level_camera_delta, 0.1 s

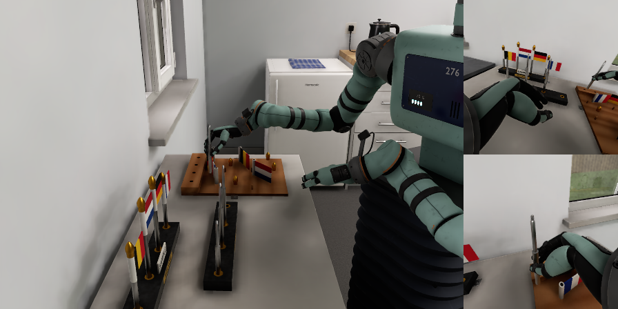R -71 460 1128, -45 63 -63, -82 -1 58, 5, tips 13 29 105, 20 46 105, 5 47 106. L 191 444 895, -39 57 72, 88 0 47, 13, tips 13 -26 105, 18 -52 105, 4 -52 105. Base. Camera 589, 0 38 92, 100 1 0

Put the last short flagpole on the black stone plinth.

R518505453500489500495t501512496i499497499m499493497 L500500500500500500501t500499500i500500500m500500500 B500500500
